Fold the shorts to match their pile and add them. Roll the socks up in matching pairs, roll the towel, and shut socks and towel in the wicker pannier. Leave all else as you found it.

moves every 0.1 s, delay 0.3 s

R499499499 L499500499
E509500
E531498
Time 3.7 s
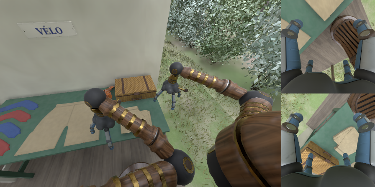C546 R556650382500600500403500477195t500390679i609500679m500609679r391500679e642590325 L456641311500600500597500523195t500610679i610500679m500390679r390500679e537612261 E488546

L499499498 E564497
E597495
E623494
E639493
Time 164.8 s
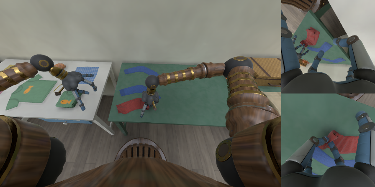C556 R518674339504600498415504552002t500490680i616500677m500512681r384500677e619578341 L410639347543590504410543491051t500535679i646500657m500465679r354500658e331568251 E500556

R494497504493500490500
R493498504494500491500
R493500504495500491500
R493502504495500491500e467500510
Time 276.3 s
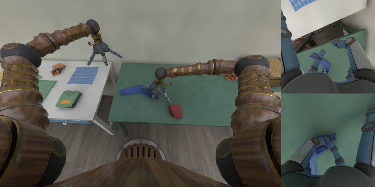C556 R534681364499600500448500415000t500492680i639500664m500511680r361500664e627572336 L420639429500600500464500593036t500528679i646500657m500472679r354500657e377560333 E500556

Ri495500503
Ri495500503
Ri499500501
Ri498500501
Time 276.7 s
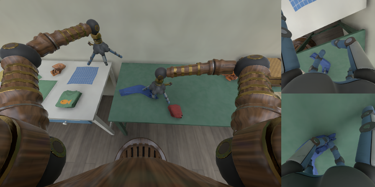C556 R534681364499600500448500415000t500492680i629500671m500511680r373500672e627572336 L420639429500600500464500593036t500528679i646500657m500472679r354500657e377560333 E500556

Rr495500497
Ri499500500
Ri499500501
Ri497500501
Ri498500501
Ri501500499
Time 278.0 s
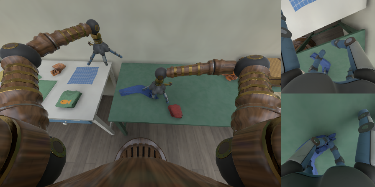C556 R534681364499600500448500415000t500492680i621500675m500511680r371500671e627572336 L420639429500600500464500593036t500528679i646500657m500472679r354500657e377560333 E500556

R499492499i498500500
R498488501500501499500i498500500m500483490
R497486502
R494487503
R493489503
R496493503
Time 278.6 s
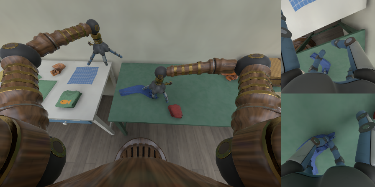C556 R533678364500600500447500415000t500491680i616500677m500511680r371500671e627571336 L420639428500600500464500593036t500528679i646500657m500472679r354500657e376560333 E500556

R499497501
hold
hold
R500499500500507500500
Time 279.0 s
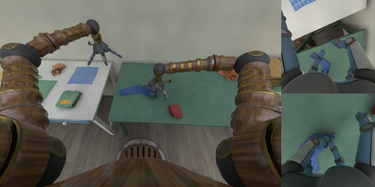C556 R531674366501600500447500415000t500491680i615500677m500511680r371500671e625569337 L420639428500600500464500593036t500528679i646500657m500472679r354500657e376560333 E500556

R499497501500514500500e497501502
R498497501500517501500
R497497501500517501500
R498498501500517500500
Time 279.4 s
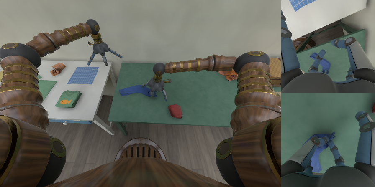C556 R530673366501600500441500419000t500491680i615500677m500511680r371500671e625569337 L420639428500600500464500593036t500528679i646500657m500472679r354500657e376560333 E500556

R498497501500517500500
R497498501500517500500e497503502
R497498502500517500500
R497499502500517500500
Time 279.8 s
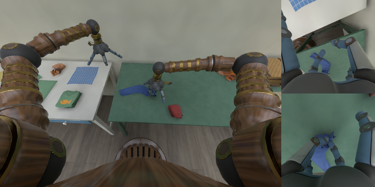C556 R529673367500600500422500437000t500492680i615500677m500511680r371500671e624570337 L420639428500600500464500593036t500528679i646500657m500472679r354500657e376560333 E500556

R497499501500517500500
R497499502500517499500
R497499502500516497500
R496500501501516496500e486499509
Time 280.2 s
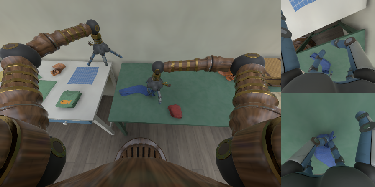C556 R528672368500600499408500460000t500492680i615500677m501511680r371500671e624572338 L420639428500600500464500593036t500528679i646500657m500472679r354500657e377560333 E500556

R496500501501516495500
R496500502500516495500
R496500502500517496500
R497501502500517496500
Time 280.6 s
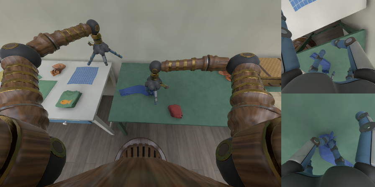C556 R527672369503600500402503481000t500492680i615500677m501511680r371500671e620573340 L420639428500600500464500593036t500528679i646500657m500472679r354500657e376560333 E500556

R497501502500516496500
R496501503500515495500e482501509
R495501503500515494500
R495502503498514492500
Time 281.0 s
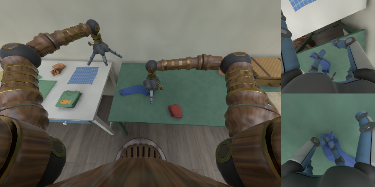C556 R525673371511599497401511510000t500492680i615500677m501511680r371500671e614574343 L420639428500600500464500593036t500528679i646500657m500472679r354500657e376560333 E500556

R495503503496513490500
R495504503495512488500
R495505503495512488500
R495506504495512489500
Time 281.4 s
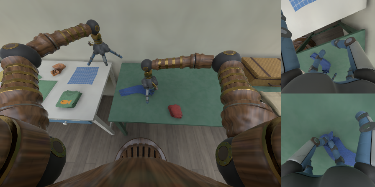C556 R523674372520598492407521531000t500492680i615500677m501511680r371500671e606574347 L420639428500600500464500593036t500528679i646500657m500472679r354500657e377560333 E500556

R495505503496511490500
R497503501497506493500e475502506
hold
R501500500501500500500
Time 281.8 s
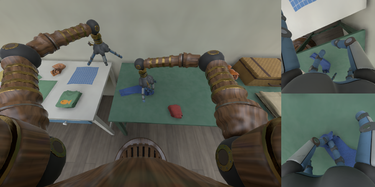C556 R521676373532593481418538543000t500492680i615500677m501511680r371500671e592577351 L420639428500600500464500593036t500528679i646500657m500472679r354500657e377560332 E500556

R502500499
hold
hold
R500500500502500503500
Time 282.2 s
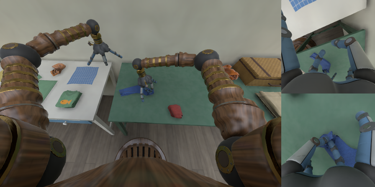C556 R521676374537590477423543547000t500492680i615500677m501511680r371500671e586577353 L420639428500600500464500593036t500528679i646500657m500472679r354500657e377560333 E500556

R499500500504500507500t500508495i506500498m499488493r497500498
R500500500505500508500t500496497i515500492m499501496r490500493
R500500500506500508500t500488499i522500487m499511499r491500493
R499500501506500508500t500483501i520500487m499514500r486500489
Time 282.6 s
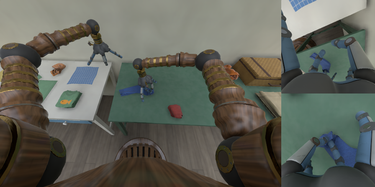C556 R521676374534592479422540548000t500492680i615500677m501511680r371500671e587577352 L420639428500600500464500593036t500528679i646500657m500472679r354500657e377560332 E500556

R498500500505500509500t500487501i514500490m499516502r488500490
R498500500505500509500t500495500i510500492m499512502
R499499500505500508500m500509501r495500496
R499499501504500507500m500506502
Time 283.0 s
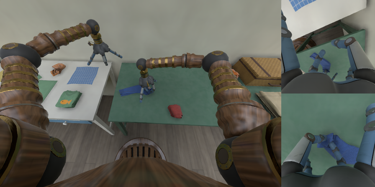C556 R519677375523596487418526550021t500478679i638500664m500519677r361500664e596577350 L420639428500600500464500593036t500528679i646500657m500472679r354500657e377560333 E500556

R499499501504500507500t500503499i501500499m500499500
R498500501t500506497i496500504m500491497r502500502
R498500501t500509496i493500506m500485494r507500506
Rt500507496i492500506m500487494
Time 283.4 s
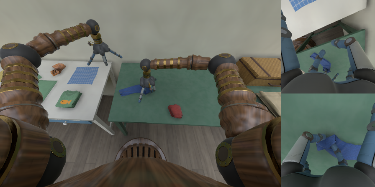C556 R518677376513599492415515551033t500476679i645500658m500528678r355500658e604578347 L420639428500600500464500593036t500528679i646500657m500472679r354500657e377560333 E500556

Rt500504498i492500506m500493497r508500507
Rt500501500i492500506m500499500r508500506
Rt500498502i492500505m500503502r508500506
Rt500497502i492500505m500505503
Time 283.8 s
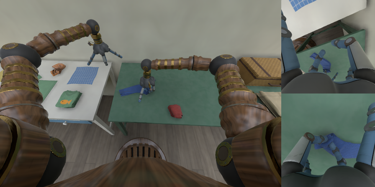C556 R517677376509599494415511551010t500485675i638500664m500514673r360500663e605579346 L420639428500600500464500593036t500528679i646500657m500472679r354500657e377560332 E500556

Rt500497502i493500504m500505503r498500499
R501495499i499500501m500505503r494500496
R502487499501501500500t500498501i504500498m500504502r492500494e503492500
R503482498501501501500i508500495r493500494e506489499
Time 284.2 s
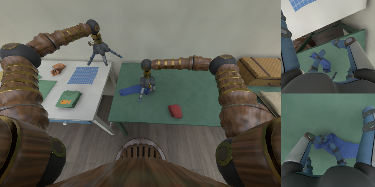C556 R517677376509599494415511552013t500483676i629500670m500516675r370500670e605579346 L420639428500600500464500593036t500528679i646500657m500472679r354500657e377560333 E500556

R504481496502500502500t500495502i516500488m500504502r494500495e509491497
R507483494502500503500i515500489r494500495e514494494
R508488494502500503500r493500494e513496494
R505494496r495500496
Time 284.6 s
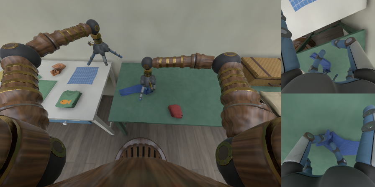C556 R517671376508600495415509552021t500480678i633500668m500521677r365500667e607576346 L420639428500600500464500593036t500528679i646500657m500472679r354500657e377560332 E500556

hold
Rr495500496
R501498498r495500496
R505495495501500502500r495500496
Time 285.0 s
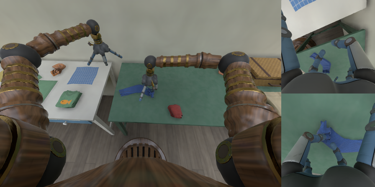C556 R519668375505600498415505553027t500477679i645500658m500524679r363500665e612574344 L420639428500600500464500593036t500528679i646500657m500472679r354500657e376560333 E500556

R509491493502500503500r495500495
R511490491502500503500r496500496
R509491492501500503500r496500496
R505495495
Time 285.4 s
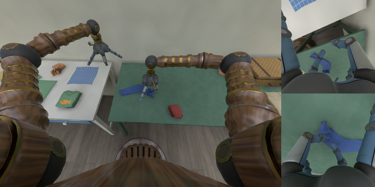C556 R521666373503600499415503553028t500476679i645500658m500524679r358500661e615573343 L420639428500600500464500593036t500528679i646500657m500472679r354500657e377560332 E500556

hold
hold
hold
R505506497502500503500t500497500m500503500
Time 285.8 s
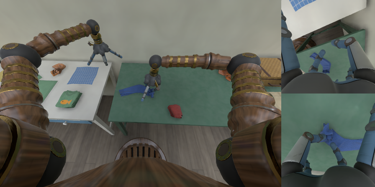C556 R523663372500600500415500553028t500476679i645500658m500524679r358500661e621573340 L420639428500600500464500593036t500528679i646500657m500472679r354500657e376560333 E500556

R508512496504500506500t500492500m500508500
R509515496504499507500
R508514497504499507500e517514485
R505515498504500506500e514513487
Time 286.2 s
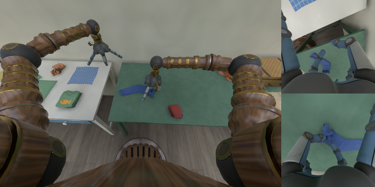C556 R524665371497600502415497553031t500475679i646500658m500525679r358500661e623574338 L420639428500600500464500593036t500528679i646500657m500472679r354500657e377560332 E500556

R503515499503500504500
R501516499502500502500
R500516499
R500515498
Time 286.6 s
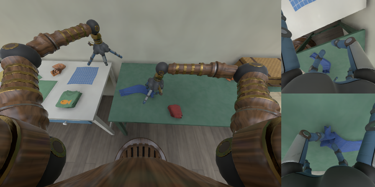C556 R526671371489599507415487551043t500469679i646500658m500531679r358500661e630580332 L420639428500600500464500593036t500528679i646500657m500472679r354500657e376561333 E500556

R500514499
R501509499
hold
Rt500499500
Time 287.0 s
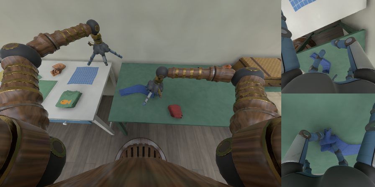C556 R526679370487599508415485551043t500469679i646500658m500531679r358500661e631585330 L420639428500600500464500593036t500528679i646500657m500472679r354500657e376561333 E500556

Rt500498500
Rt500502500m500497500r496500496
R499500500501501501500t500504501m500495500
R498501501501501502500m500495500
R498501501501500503500t500504500m500495500r496500496
R498501501501500503500t500504500m500495500
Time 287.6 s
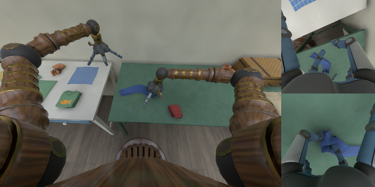C556 R526681371487599508416484551040t500470678i646500658m500530679r358500661e631586330 L420639429500600500464500593036t500528679i646500657m500472679r354500657e377561333 E500556

R498501501502500502500t500504500m500495500
R498501501502500502500t500504501m500494500
R498500500502500503500t500504501m500494500
R498500500502500503500t500504501m500494500
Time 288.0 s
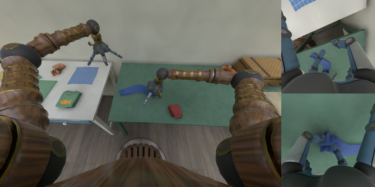C556 R525681372483598510417481552028t500477678i646500658m500524679r359500662e632588329 L420639429500600500464500593036t500528679i646500657m500472679r354500657e376561333 E500556

R498501500502500504500t500505500m500494499
R498501500502500504500t500505500m500494499e505506494
R499501500503500505500t500505500m500494500
R498500500504500505500t500505500m500495500
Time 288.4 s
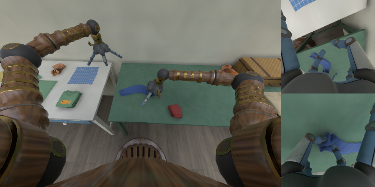C556 R524681372480597512417476551016t500483679i646500658m500518679r359500662e633589327 L420639429500600500464500593036t500528679i646500657m500472679r354500657e376561333 E500556

R498501500504500506500t500505500m500494500
R498501500505500507500t500506500m500493499
R499501500506500509500t500503499m500496498
R499502500506500510500t500505497i499500501m500490495r496500496e513516478
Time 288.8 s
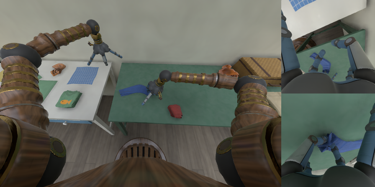C556 R523681373473595517419468550006t500488679i646500658m500514680r359500662e636592324 L420639429500600500464500593036t500528679i646500657m500472679r354500657e376561333 E500556

R500502500504500507500t500509495i495500504m500484492r499500499
Rt500511494i493500506m500481490r504500503
Ri492500506r506500505
Ri492500506r506500504
